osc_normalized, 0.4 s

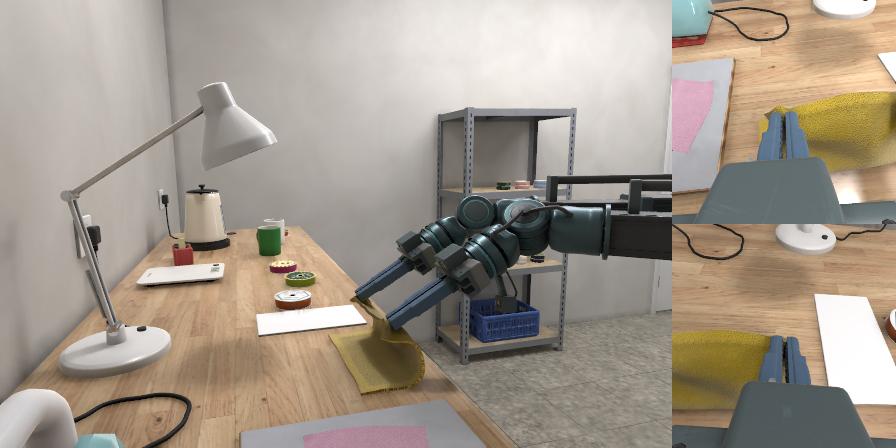R 815 232 998, 64 57 -52, 67 -74 0, 3. L 714 317 999, 63 58 -52, 68 -73 1, 3. Camera 475 858 1228, 53 -84 -15, -85 -53 -2

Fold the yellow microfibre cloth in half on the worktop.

[0.127, 0.136, -0.229, -0.219, 0.230, -0.010, 0.94, 0.114, 0.136, -0.229, -0.210, 0.228, -0.003, 0.96]
